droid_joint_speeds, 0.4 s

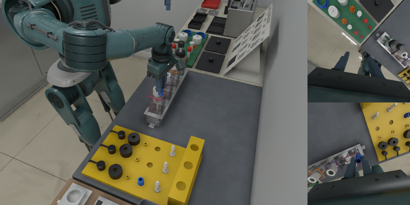R joints 99 26 -109 109 -87 74 -89, 397 -71 206, 0 -1 -100, -18 -98 1, 19. L joints 109 109 -90 135 -82 107 -126, 239 419 317, 1 1 -100, 47 -89 0, 56. Torso joints 466. Base. Camera 629 -689 740, -28 68 -68, 92 39 0

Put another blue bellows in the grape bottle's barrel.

[-0.07, -0.72, 0.17, -0.36, 0.08, 0.08, 0.37, 0.87, 0.00, 0.00, 0.00, 0.00, 0.00, 0.00, 0.00, 0.49, 0.000, 0.000, 0.000, 0.000]
